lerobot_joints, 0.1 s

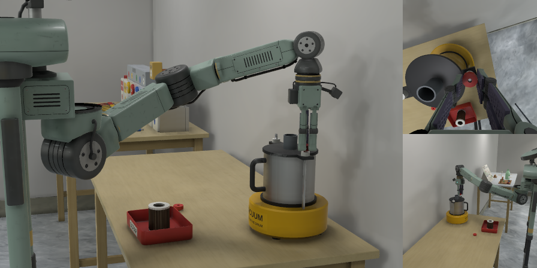R joints -39 109 78 71 75 106 -20, 807 10 264, 0 0 -100, -27 -96 0, 29. Torso joints 613. Base. Camera 153 -1314 557, 27 95 -19, 96 -27 0
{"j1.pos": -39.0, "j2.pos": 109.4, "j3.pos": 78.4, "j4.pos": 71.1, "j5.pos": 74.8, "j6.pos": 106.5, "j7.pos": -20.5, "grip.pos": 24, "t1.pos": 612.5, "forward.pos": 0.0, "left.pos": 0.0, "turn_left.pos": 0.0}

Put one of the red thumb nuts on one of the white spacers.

{"j1.pos": -38.8, "j2.pos": 107.9, "j3.pos": 76.7, "j4.pos": 71.1, "j5.pos": 76.7, "j6.pos": 107.9, "j7.pos": 10.9, "grip.pos": 20, "t1.pos": 612.4, "forward.pos": -0.1, "left.pos": 0.0, "turn_left.pos": 0.0}
